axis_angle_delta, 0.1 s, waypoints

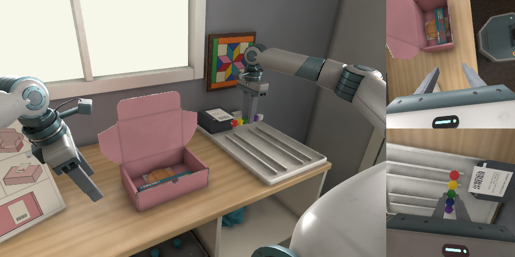R 736 -355 95, 0 0 -100, 100 1 0, 25. L 549 277 137, 13 -33 -94, -99 -4 -12, 75. Base. Camera 13 301 534, 78 -43 -46, -48 -88 1

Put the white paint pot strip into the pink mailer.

right position: -5.3 6.2 2.5; rotation: -0.19 -0.19 -0.96 0.5; gripper: 1.9
left position: 0.0 0.0 0.0
base: 0.0 0.0 0.0
